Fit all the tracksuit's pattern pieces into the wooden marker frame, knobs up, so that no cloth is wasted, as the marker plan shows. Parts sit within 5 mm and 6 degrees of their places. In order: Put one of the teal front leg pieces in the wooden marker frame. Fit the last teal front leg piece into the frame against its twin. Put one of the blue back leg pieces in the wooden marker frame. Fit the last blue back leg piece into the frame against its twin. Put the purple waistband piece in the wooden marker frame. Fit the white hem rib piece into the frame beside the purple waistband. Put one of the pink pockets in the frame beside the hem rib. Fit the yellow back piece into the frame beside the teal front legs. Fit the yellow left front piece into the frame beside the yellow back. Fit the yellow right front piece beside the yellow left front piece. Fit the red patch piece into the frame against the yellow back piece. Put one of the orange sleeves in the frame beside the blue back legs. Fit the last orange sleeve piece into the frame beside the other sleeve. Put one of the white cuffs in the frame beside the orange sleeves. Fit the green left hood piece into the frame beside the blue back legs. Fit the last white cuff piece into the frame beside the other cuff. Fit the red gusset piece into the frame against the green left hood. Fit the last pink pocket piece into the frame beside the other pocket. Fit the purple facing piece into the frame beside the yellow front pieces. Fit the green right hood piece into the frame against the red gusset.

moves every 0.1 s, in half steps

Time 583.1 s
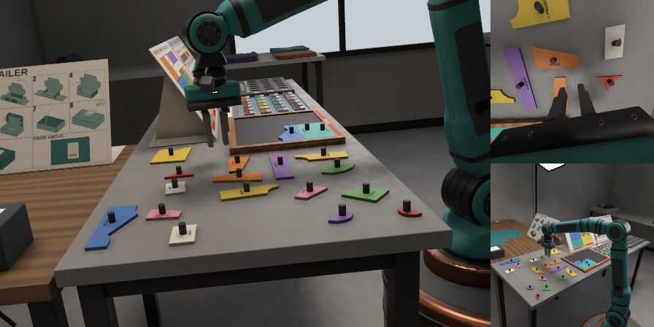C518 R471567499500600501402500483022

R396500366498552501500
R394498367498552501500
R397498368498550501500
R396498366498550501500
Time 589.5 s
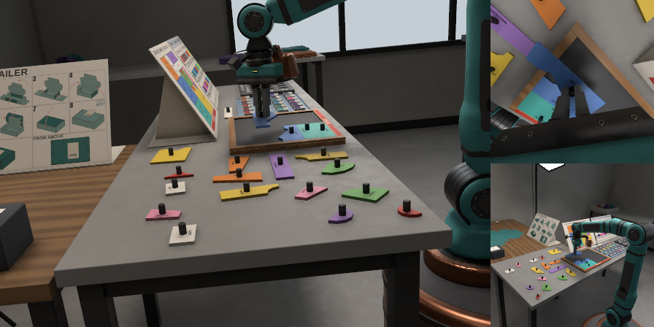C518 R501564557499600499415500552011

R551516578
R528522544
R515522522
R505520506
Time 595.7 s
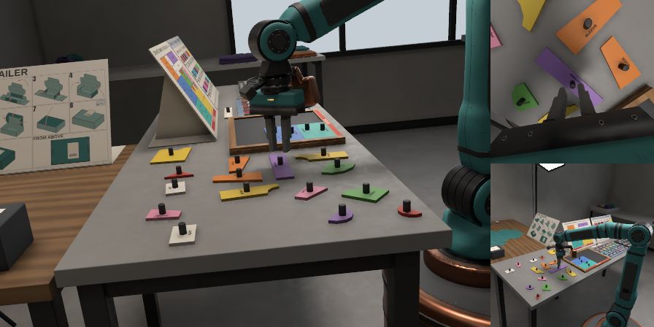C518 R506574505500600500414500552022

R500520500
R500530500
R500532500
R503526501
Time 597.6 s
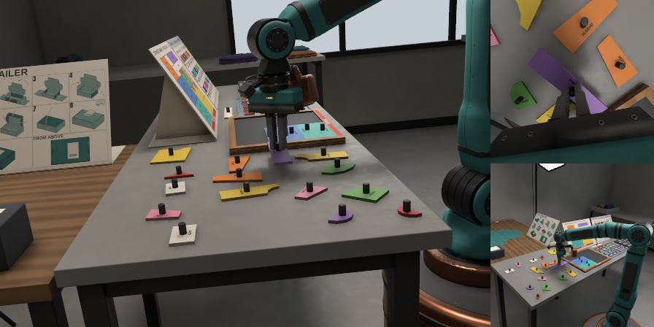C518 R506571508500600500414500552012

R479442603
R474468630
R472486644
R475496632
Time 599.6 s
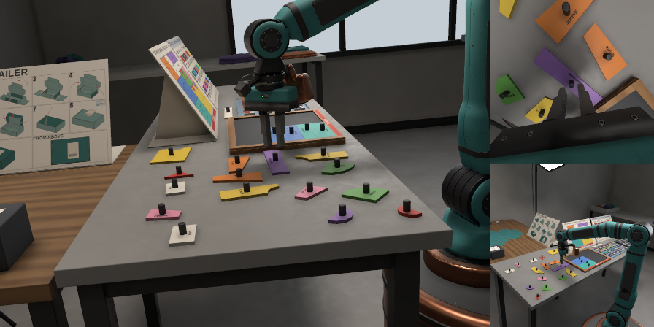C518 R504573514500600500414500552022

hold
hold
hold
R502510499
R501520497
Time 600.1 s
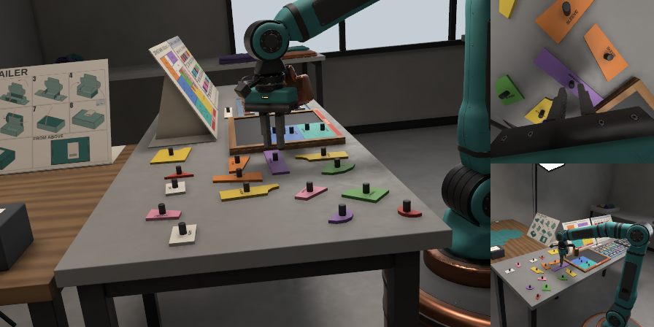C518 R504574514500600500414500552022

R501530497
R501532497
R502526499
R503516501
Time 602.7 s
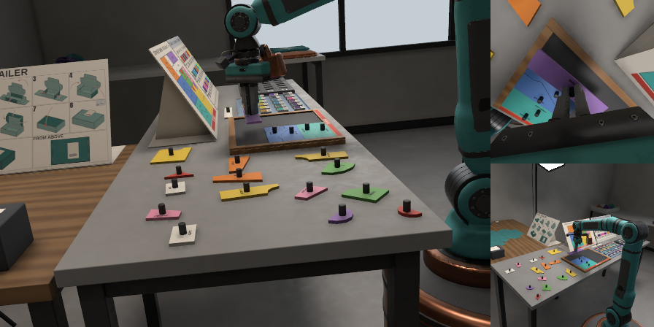C518 R492564568500600499415501553011

R467498662503502501500
R469500657
R470504645
R477510618
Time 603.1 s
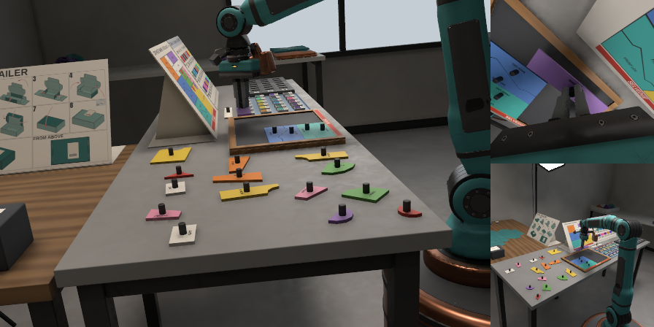C518 R486564594500600499415500553011

R483518586
R492522548
R497524521
R500520504
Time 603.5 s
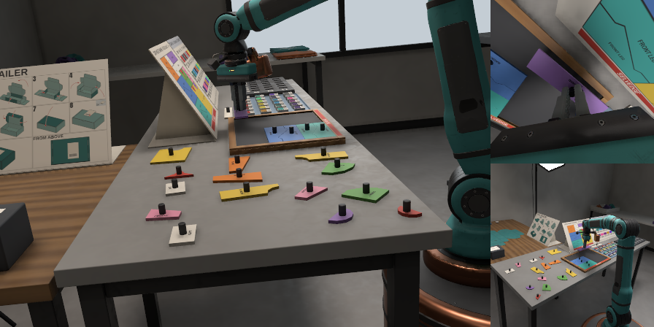C518 R484568603500600500416500554011

R500516500
R500510500
hold
R502502499
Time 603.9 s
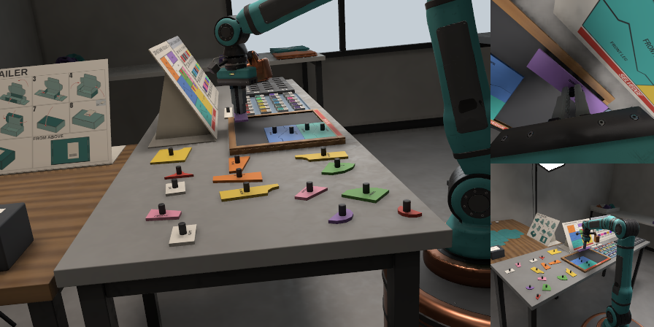C518 R484570603500600500416500554011

hold
hold
hold
R501504497500500500505
R501514497
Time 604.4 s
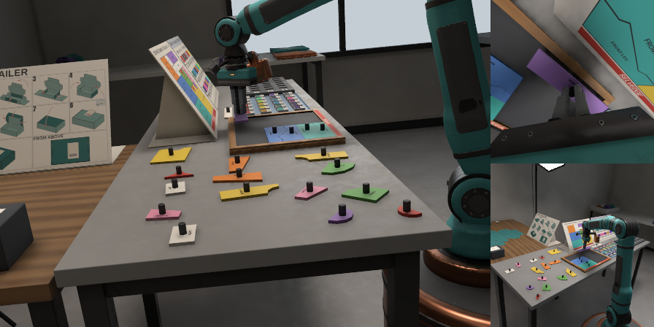C518 R484571603500600500416500554011

R501522497
R501524497
R502520499
R502516499
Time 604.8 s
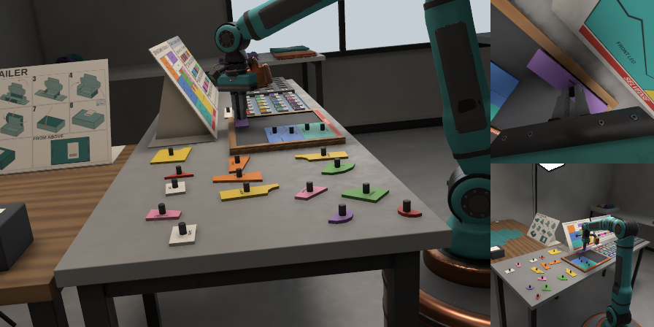C518 R484575603500600500416500554011

R500510500
R497506504
R497504504
R499504503
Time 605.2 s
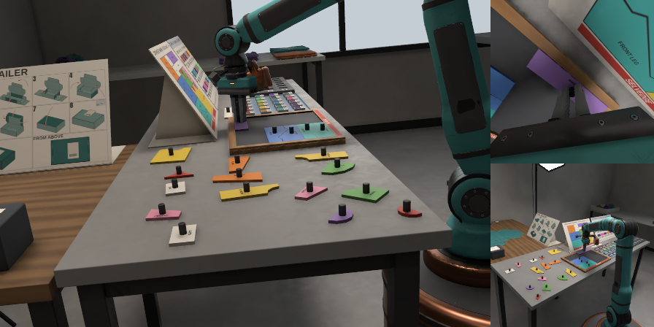C518 R483577603500600500416500554011

hold
hold
hold
R502498499500502500511
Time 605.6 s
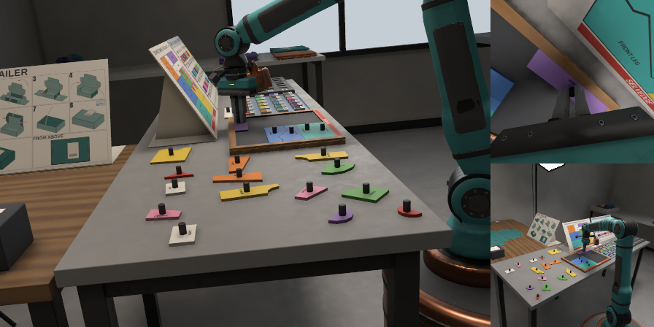C518 R483577603500600500416500554011

hold
hold
hold
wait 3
R501486497
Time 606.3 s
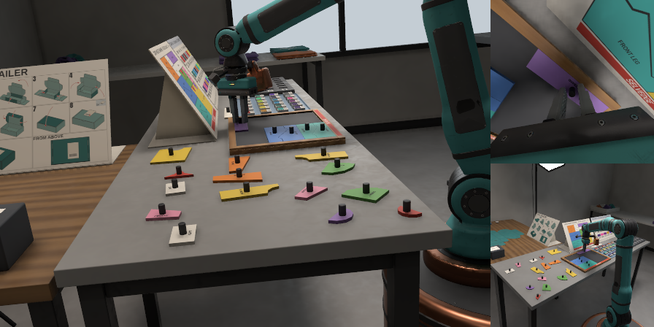C518 R483577604500600500416500554022

R500470500
R499452507501502502500
R498444523499508503500
R492450553497520504500
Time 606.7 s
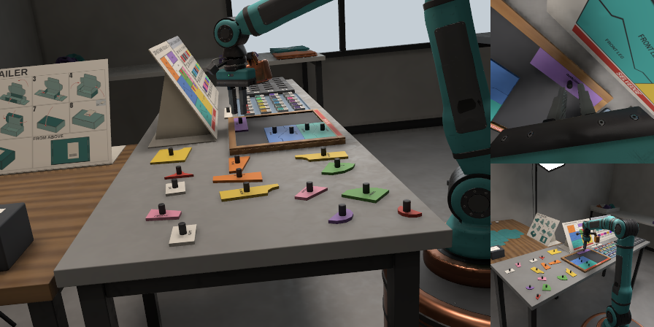C518 R483570606499600500418500557022

R487464584496532502500
R478478617495542504500
R477490637494550505500
R477496651495556507500
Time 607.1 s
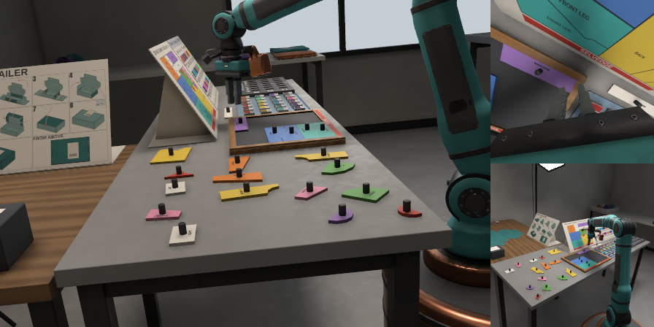C518 R479566626496600497435500576022

R476498653495558507500
R474496654497558508500
R473496653497556508500
R477498642499552507500
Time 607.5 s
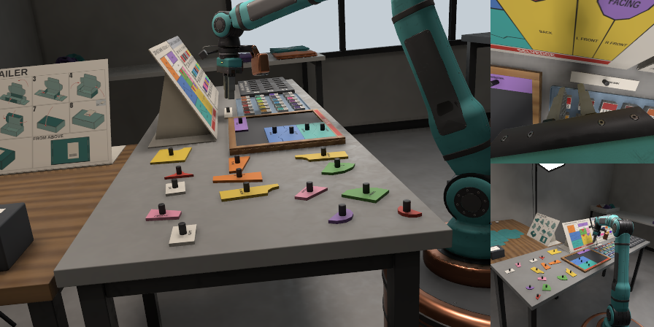C518 R474566652491600496464501593022

R481500627499548507500
R485500594501536506500
R491500560502524504500
R496500529
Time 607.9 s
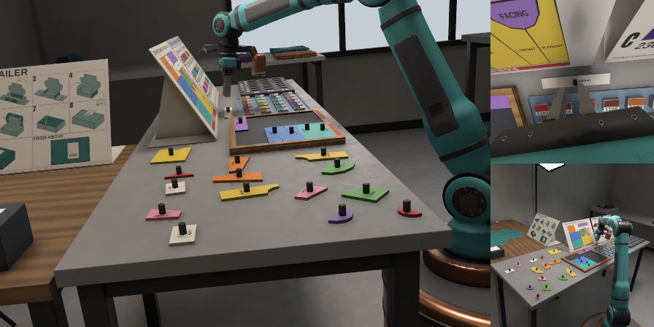C518 R472567668487599498484500599022

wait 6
R501496497
hold
hold
R500510496
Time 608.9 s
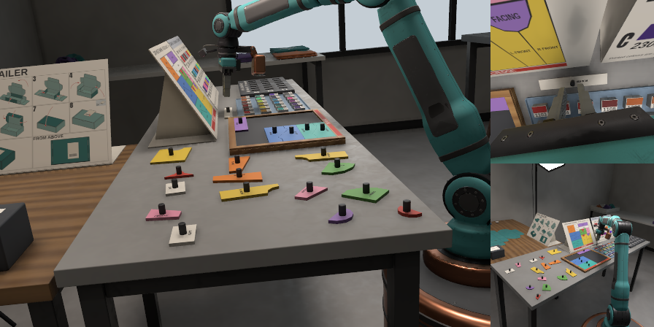C518 R471567669487599498485500599022

R500526496
R500544496
R501550497
R503548496
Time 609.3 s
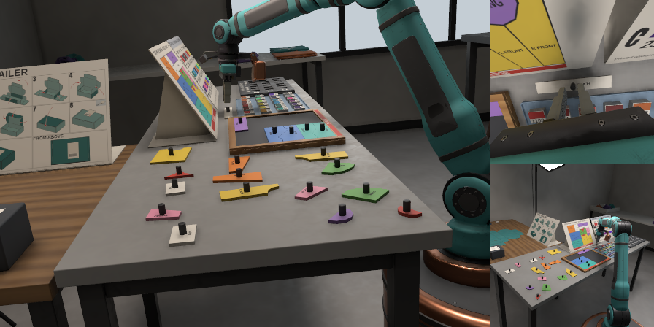C518 R471574669487599498485500599022

R503540496
R501526497
R501516497
hold
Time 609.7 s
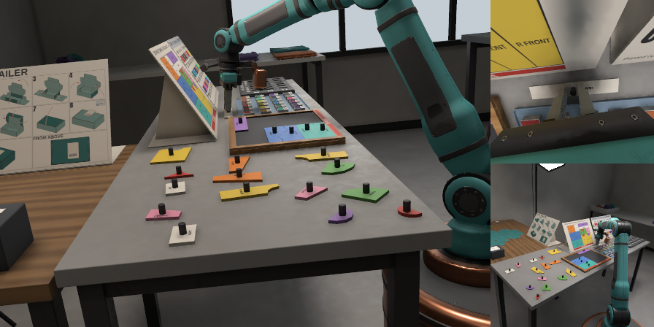C518 R471580669487599498485500599022

R502502499
hold
R502498499500500500478
hold
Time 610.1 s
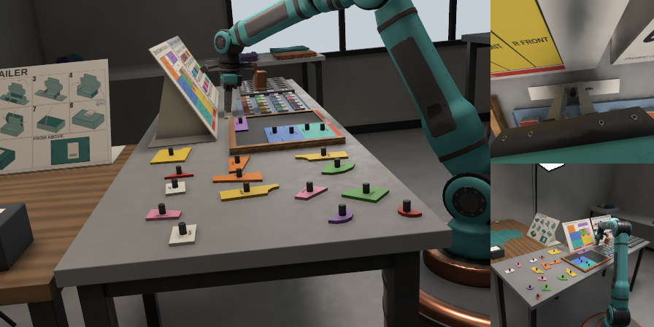C518 R471580669487599498485500599019

hold
hold
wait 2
R501476497
R502454495
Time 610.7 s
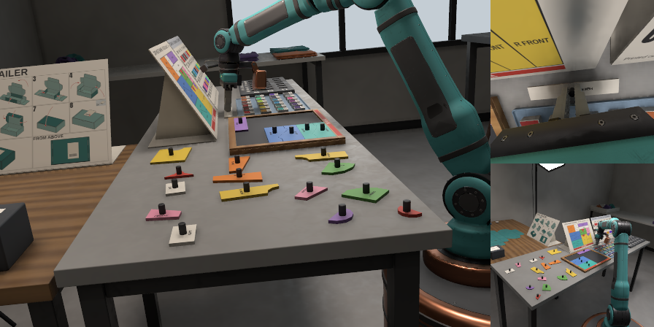C518 R471579669487599498485500599011

R508426479
R515414457
R525420419
R538442384
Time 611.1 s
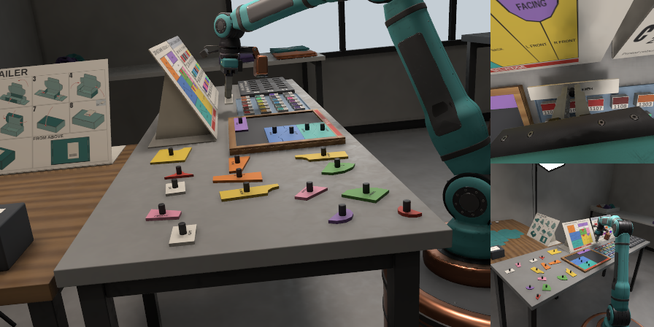C518 R474566660487599498485500599011

R545466354
R550484336
R553494328498500501500
R554498326
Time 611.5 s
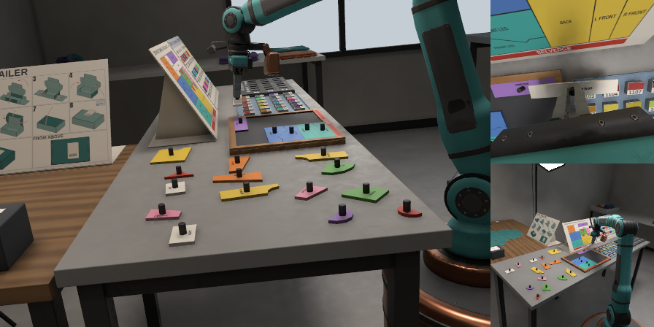C518 R482563633487599499485499599011

R553498333
R549500343
R540508375
R529516408
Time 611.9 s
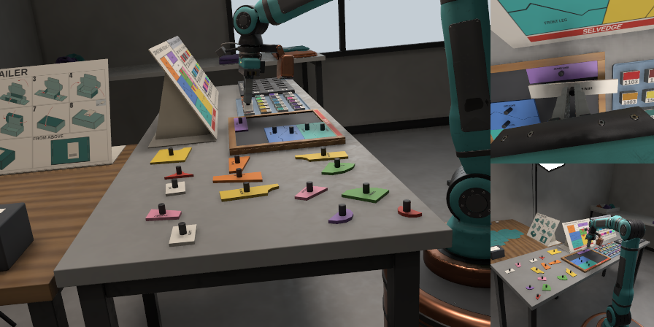C518 R490564608487599499485499599011

R517524448
R508524476
R505520491
R503516496
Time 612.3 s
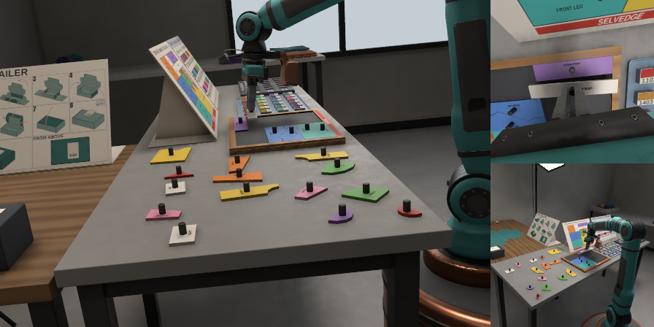C518 R492569603487599498485500599011

hold
R501504497
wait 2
R500498500
hold
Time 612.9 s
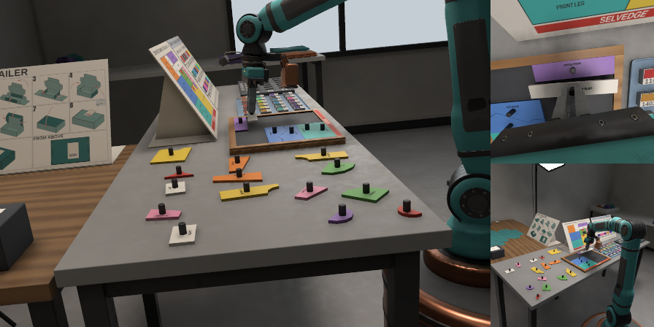C518 R492570603487599498485500599011

hold
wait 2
R503498501
hold
hold
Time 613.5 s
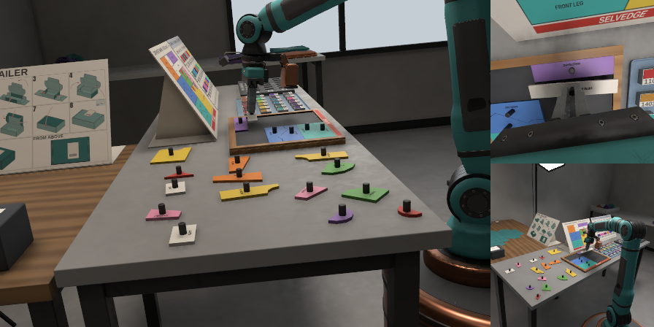C518 R492570603487599498485500599011

hold
R502502499500496500505
R502508499
R500516500500496500500
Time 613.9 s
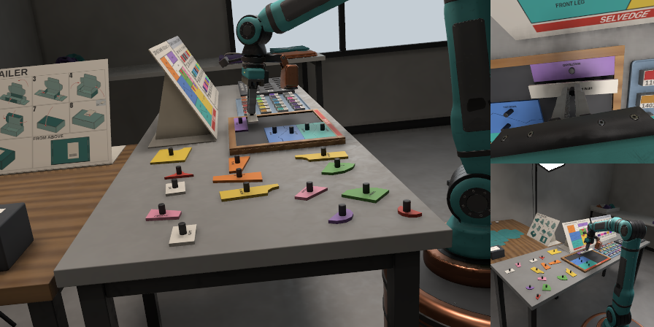C518 R492571603487599497483500599011

R500520500
R502520499
R502516499
R500512500
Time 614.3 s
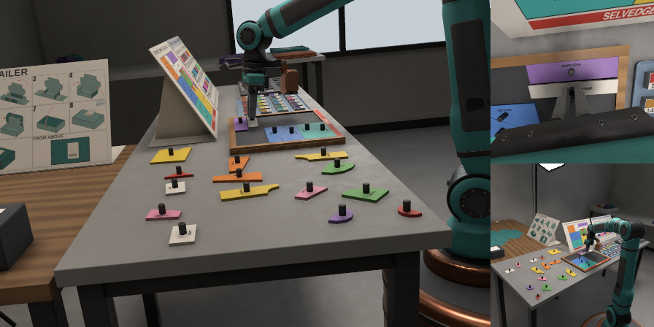C518 R492575603487599497482500598011

R497508504
hold
R498502501
hold
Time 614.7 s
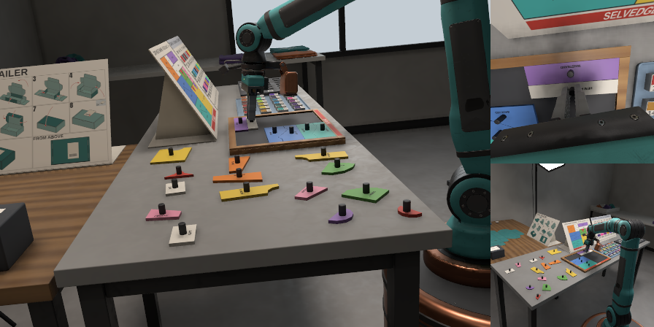C518 R491576604487599497482501598011

hold
hold
R501500502501500502511
hold
hold
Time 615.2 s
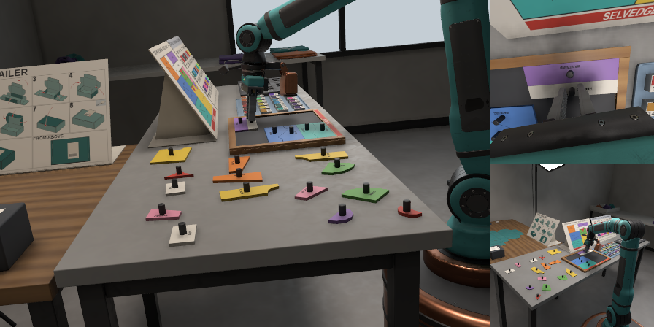C518 R491576604487599497482500598022

hold
R503496496
hold
hold
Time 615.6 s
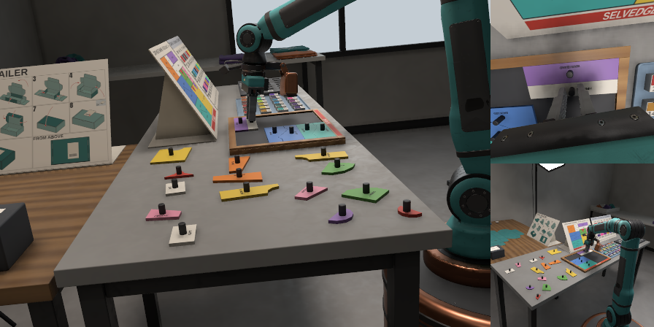C518 R491576604487599498482500598022

hold
R502486499
R501474497
R504456489502494499500
R505448473501488497500
